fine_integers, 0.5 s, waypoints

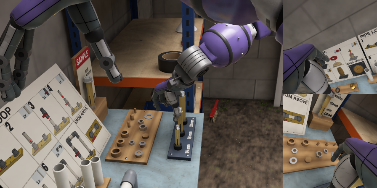R 420 -490 90, 0 0 -100, 55 -84 0, 44, tips 15 5 122, 15 85 120, 6 43 75, -10 40 66. L 602 4 448, 0 0 -100, -100 0 0, 96, tips 15 12 123, 21 -106 124, 4 -106 125, -13 -107 122. Base. Camera 527 356 597, -4 -89 -45, -99 8 -7
42036,-48959,9003,30077,8961,35,4380,1533,527,12228,1511,8473,11971,616,4341,7462,-978,4029,6633,60221,364,44842,22205,-22194,-12,9600,1503,1197,12309,2112,-10564,12424,396,-10618,12530,-1257,-10691,12154,0,0,0

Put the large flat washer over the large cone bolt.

45922,-60181,5250,30028,8615,66,2719,1532,1834,10742,1617,7451,10665,616,4341,7362,-978,3947,6561,60251,359,44824,22204,-22192,-22,9600,1503,1196,12310,2112,-10564,12424,396,-10617,12530,-1257,-10692,12154,2,-3,0
